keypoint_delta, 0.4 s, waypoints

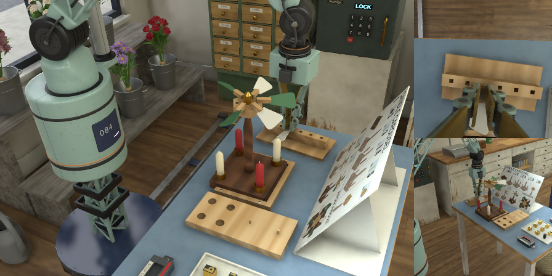R 204 751 1110, -1 100 2, 82 2 -58, 11. Camera 1666, -4 58 81, 100 7 0

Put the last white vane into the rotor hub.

R515351469514500497491499502
